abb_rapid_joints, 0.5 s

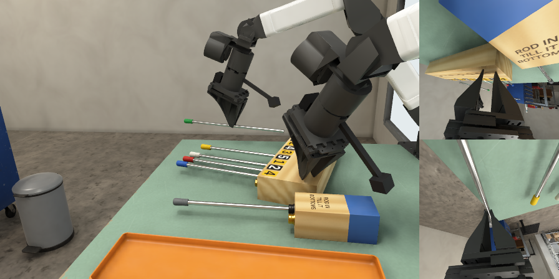R joints -13 36 71 50 94 10, 529 -409 62, 37 -15 -92, 39 92 1, 7. L joints 47 26 91 26 81 -12, 382 -77 63, 29 -55 -79, 89 46 0, 22. Camera 494 493 331, 11 -94 -33, -99 -9 -5
T_ROB_R: MoveAbsJ [-12.6,35.8,71.5,49.7,93.9,9.9], vmax, fine, tool0;
T_ROB_R: g_MoveTo 7.0;
T_ROB_L: MoveAbsJ [47.4,26.2,91.0,25.5,80.8,-11.8], vmax, fine, tool0;
T_ROB_L: g_MoveTo 22.2;

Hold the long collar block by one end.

T_ROB_R: MoveAbsJ [-14.3,35.6,77.6,43.7,93.2,8.4], vmax, fine, tool0;
T_ROB_R: g_MoveTo 0.0;
